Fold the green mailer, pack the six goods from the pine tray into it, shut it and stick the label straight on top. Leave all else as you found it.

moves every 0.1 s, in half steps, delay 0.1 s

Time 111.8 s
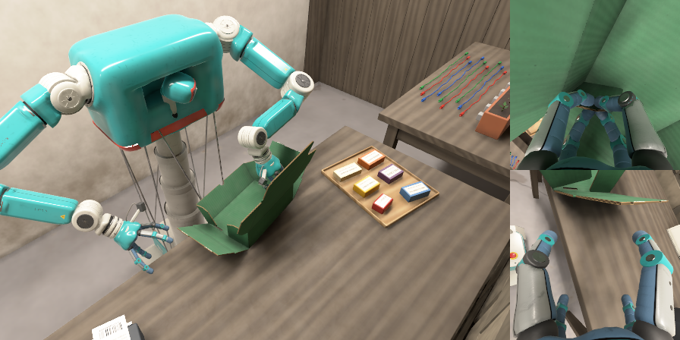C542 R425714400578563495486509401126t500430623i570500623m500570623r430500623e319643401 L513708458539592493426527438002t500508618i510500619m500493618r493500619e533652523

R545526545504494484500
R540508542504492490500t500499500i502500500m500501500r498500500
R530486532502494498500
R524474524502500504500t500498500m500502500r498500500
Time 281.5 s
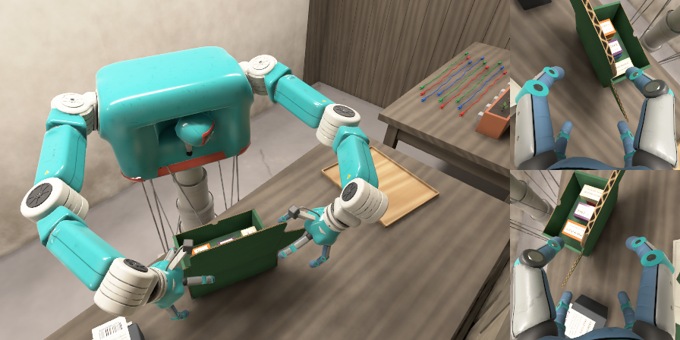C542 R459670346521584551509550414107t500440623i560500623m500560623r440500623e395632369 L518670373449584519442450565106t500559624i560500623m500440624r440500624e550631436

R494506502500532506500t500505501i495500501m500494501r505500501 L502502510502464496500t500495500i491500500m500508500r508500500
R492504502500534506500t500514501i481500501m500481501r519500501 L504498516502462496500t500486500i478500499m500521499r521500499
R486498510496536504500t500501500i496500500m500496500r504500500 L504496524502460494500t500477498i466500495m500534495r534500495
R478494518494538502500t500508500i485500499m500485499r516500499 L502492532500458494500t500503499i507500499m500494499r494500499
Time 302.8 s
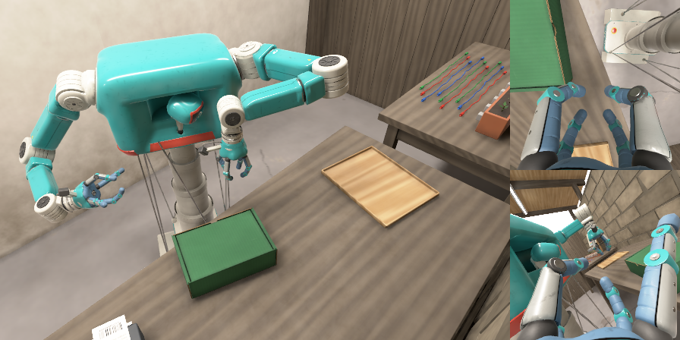C542 R395676428595470514532593483027t500479623i594500610m500519623r406500610e306687481 L479679446500600500409500542039t500527623i526500623m500474623r474500623e548612466

hold
hold
hold
hold
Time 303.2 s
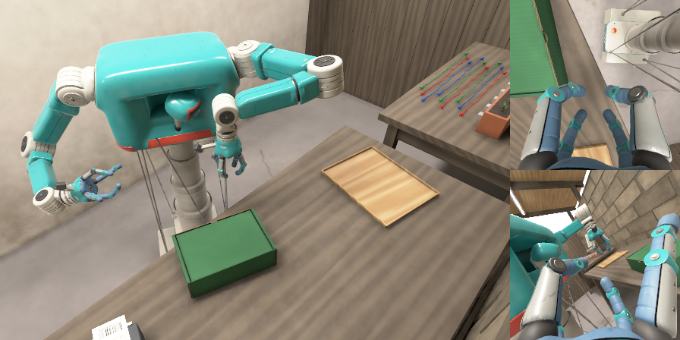C542 R391677434595471511531594483029t500478623i594500610m500521623r405500610e303687491 L475679449500600500410500544039t500527623i526500623m500474623r474500623e545612468

hold
hold
hold
hold
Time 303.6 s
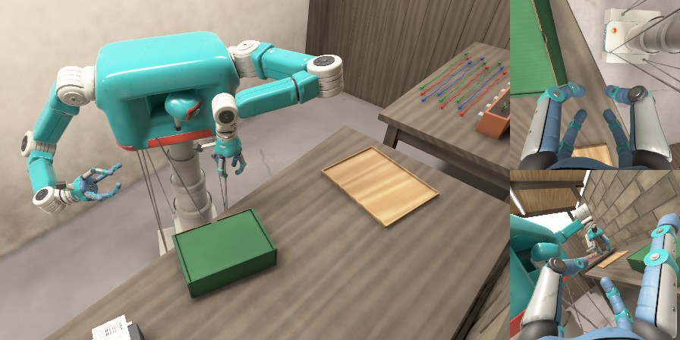C542 R390677434595471511531594483029t500478623i594500610m500521623r405500610e303687491 L475679449500600500411500545039t500527623i526500623m500474623r474500623e544612468

hold
R505502456506522504500 B500500500
R509508410514544508500
R509510394516552508500
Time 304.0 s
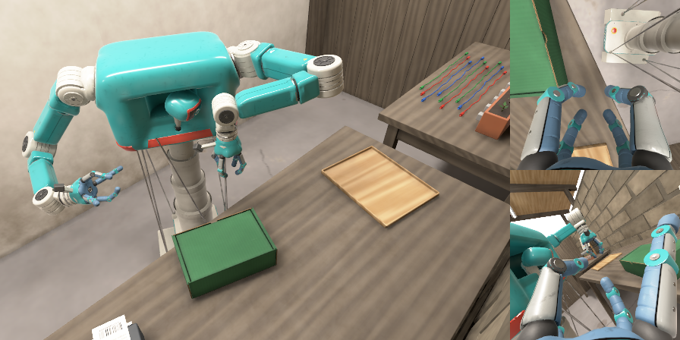C542 R391677427596472499527595482029t500478623i594500610m500521623r405500610e304688491 L475679449500600500411500545039t500527623i526500623m500474623r474500623e544612468

R509512394516554508500
R509510394516554510500
R511510394516554510500
R511510392518554510500
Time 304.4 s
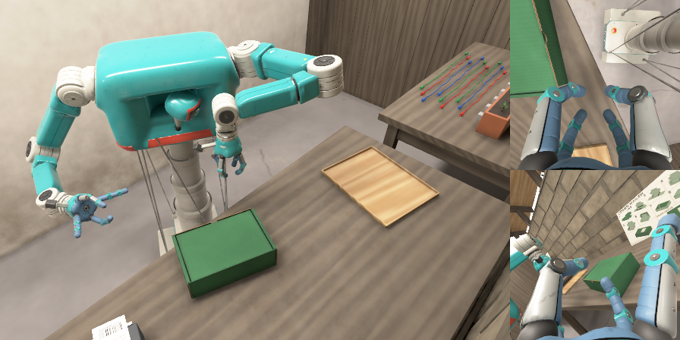C542 R393681403589482459514598486029t500478623i594500610m500521623r405500610e307690488 L475679449500600500411500545039t500527623i526500623m500474623r474500623e544612468

R511510392518554508500
R511510392516554508500
R511510394516552508500e495452380
R511510396514548510500e517462384
